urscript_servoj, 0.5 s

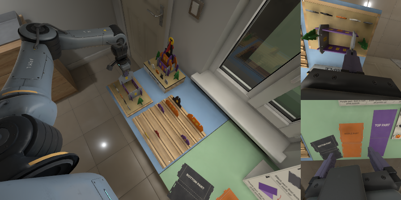R joints -35 129 9 125 -46 9 143, 370 -385 254, 0 0 -100, 0 -100 0, 94. L joints 87 70 -109 78 -68 3 90, 447 557 156, -1 1 -100, 16 99 1, 3. Torso joints 550. Base. Head 47 63. Camera 203 47 838, 31 34 -89, 74 -68 0
servoj([-0.6080, 2.2486, 0.1485, 2.1761, -0.8091, 0.1568, 2.5043]) # right
rq_move(0) # right
servoj([1.5106, 1.2163, -1.9090, 1.3540, -1.1895, 0.0571, 1.5666]) # left
rq_move(248) # left
set_torso([0.550])
set_base([0.000, 0.000, 0.0000])
set_head([0.8282, 1.0981])

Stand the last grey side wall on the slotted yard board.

servoj([-0.6067, 2.2480, 0.1473, 2.1766, -0.8097, 0.1569, 2.5036]) # right
servoj([1.4812, 1.2061, -1.9116, 1.3392, -1.1583, 0.0582, 1.5656]) # left
rq_move(255) # left
set_base([0.000, 0.000, -0.0002])
set_head([0.8272, 1.0982])
